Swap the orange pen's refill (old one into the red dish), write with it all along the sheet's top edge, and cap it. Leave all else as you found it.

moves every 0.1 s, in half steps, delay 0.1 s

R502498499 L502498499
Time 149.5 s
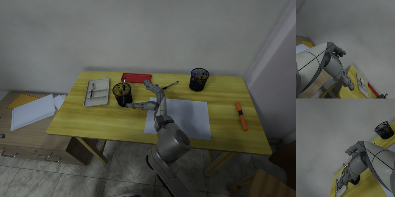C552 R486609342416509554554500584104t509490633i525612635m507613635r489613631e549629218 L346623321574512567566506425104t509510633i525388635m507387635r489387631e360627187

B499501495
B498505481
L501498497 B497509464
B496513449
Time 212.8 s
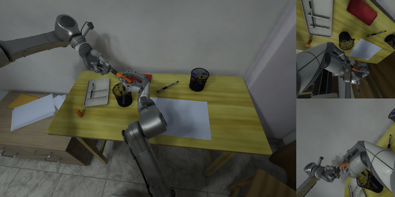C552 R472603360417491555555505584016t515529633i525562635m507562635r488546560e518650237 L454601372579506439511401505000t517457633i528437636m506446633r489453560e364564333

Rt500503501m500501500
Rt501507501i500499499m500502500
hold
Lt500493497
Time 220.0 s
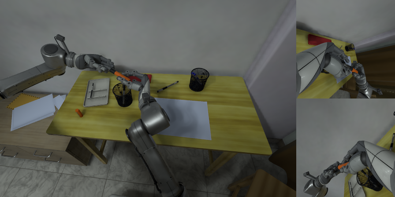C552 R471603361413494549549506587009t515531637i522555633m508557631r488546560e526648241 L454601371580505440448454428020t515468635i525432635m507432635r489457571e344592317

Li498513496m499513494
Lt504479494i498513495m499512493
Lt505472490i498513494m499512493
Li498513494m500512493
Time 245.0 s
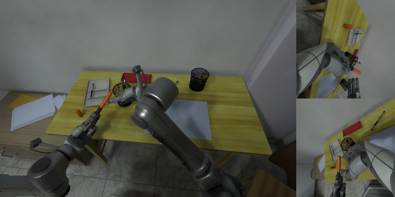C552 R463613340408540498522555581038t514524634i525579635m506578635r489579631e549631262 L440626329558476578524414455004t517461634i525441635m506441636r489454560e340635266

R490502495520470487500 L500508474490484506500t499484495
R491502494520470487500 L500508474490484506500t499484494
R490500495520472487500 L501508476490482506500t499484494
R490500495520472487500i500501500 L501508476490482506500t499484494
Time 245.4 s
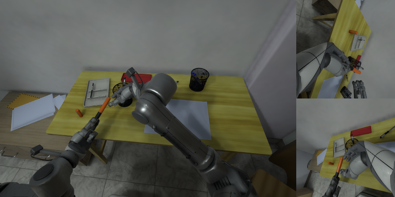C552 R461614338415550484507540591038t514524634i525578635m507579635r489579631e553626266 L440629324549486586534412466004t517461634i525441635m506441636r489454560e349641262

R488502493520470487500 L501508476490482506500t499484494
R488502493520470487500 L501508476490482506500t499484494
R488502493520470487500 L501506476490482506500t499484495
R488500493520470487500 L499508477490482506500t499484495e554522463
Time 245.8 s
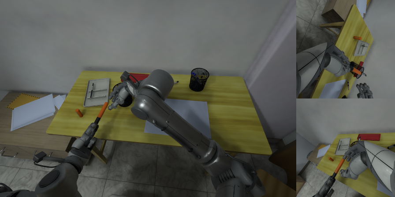C552 R459615337425561475489526596039t514523634i525578635m507579635r489579631e555621270 L440631319537495593542412478004t517461634i525441635m506441636r489454560e360646257

R487500491520470487500 L499508477490484506500t498484494m500512493e556522447
R487500491520470487500 L500510478492486505500t498484494e550518449
R488502493519470485500 L499514484493488504500t498484494e538512456
R487502494519470485500 L499520491495490503500t498484494i499506498e522506464
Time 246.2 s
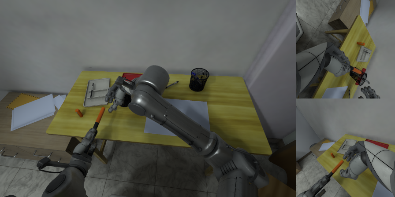C552 R458616335438573470470513594039t514523634i525579635m507579635r489579631e557616274 L439634315526504596548413490004t517461634i525441635m507441636r489454560e371651248

R486500493520472487500 L500524496t498483494e509502470
R486500490520472487500 L499526498t498484494e497500481
R486502490520470487500 L499528498t498484495
R487502491520470487500 L498528501t498484494
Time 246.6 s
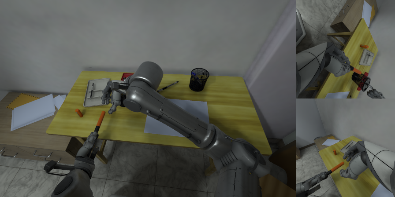C552 R456617334453583469451504587039t514523634i525579635m507579635r489579631e557611279 L439639314522506597550414494004t517461634i526441635m507440636r489454560e373652241

R486502493520470487500 L498528501t498484494
R486502490519470485500 L500528500t498484494
R486502490520470487500 L500526500t498484494
R486502490520470487500 L500524500t498484495
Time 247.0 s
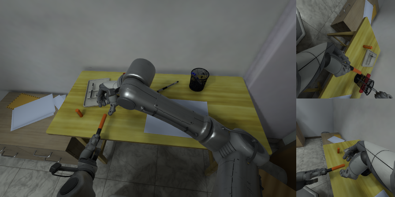C552 R453618333469591473432498573039t514523634i525579635m507579635r489579631e556606284 L439646314522506597550414494004t517461634i526441635m507440636r489454560e370651240

R486502490520470487500 L500522500t498484495
R488502489520470487500 L499516498t498484494
R488504489519470485500 L499508498t498484494
R488502489519470485500 Lt498484494
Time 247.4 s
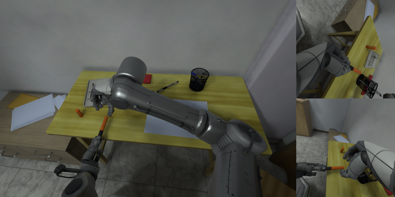C552 R451620331483597482417496556039t514523634i525579635m507579635r489579631e555602289 L439650315522506597550414494004t517461634i526442635m507440636r489454560e369651239

R486504490520470487500 Lt498484494
R486508490519472488500 Lt498484494
R485514488515472490500 Lt498484494
R484526489512474492500 Lt498484495
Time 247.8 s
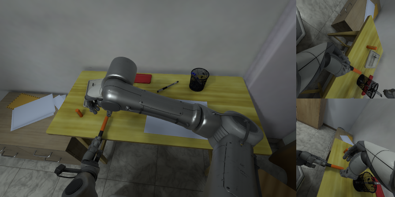C552 R449621330496600494407498536039t514523634i525579635m507579635r489579631e552598293 L439651315522506597550414494004t517461634i526441635m507440636r489454560e369651239

R481538493507478496500 Lt498484495
R478548495503480498500 Lt498484495
R478550495502482499500 Lt498484494
R486532497501490502500 Lt498484494
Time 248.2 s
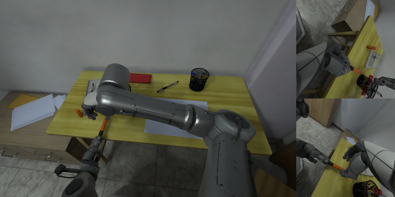C552 R446629329500600500402500518039t514523634i525579635m507579635r489579631e549599294 L439651315522506597550414494004t517461634i526442635m507441636r489454560e369651239

Lt498484494
R501498497500500500500 Lt498484494
Lt498484494
Lt498484495
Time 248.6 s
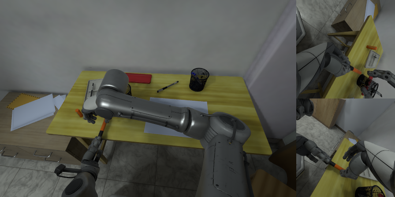C552 R444633328500600500401500514039t514523634i525579635m507579635r489579631e548601294 L439651315522506597550414494004t517461634i526442635m507441636r489454560e369651239

Lt498484495m499513493
L500500500t498484495
L497500499t498484494
Lt498483494
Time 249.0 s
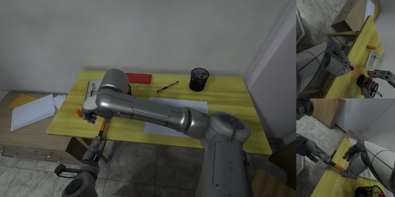C552 R444633328500600500401500514039t514523634i525579635m507579635r489579631e547601294 L439651315522506597550414494004t517462634i526442635m507441636r489454560e369651239

L499498498t498483494
Lt498484494m498512493
Lt498484494
R496510498500496500500 Lt498484494m499513493
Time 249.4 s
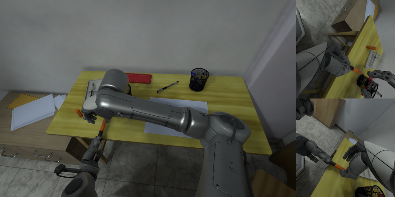C552 R444633328500600500401500514039t514523634i525579635m507579635r489579631e547601294 L439651315522506597550414494004t517461634i526442635m507441636r489454560e368651239

R489528498500490500500 Lt498485495
R486532497500490500500 Lt498484495
R489524498500492500500 Lt498484495
R493512497 Lt498484494
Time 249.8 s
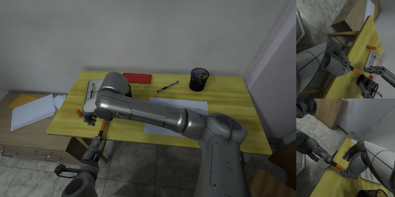C552 R442638328500600500400500509039t514523634i525579635m507579635r489579631e546603294 L439651315522506597550414494004t517462634i526442635m507441636r489454560e368651239

Lt498484494
Lt498484494
Lt498484494
Lt498484495
R499502498 L499500498t498484495
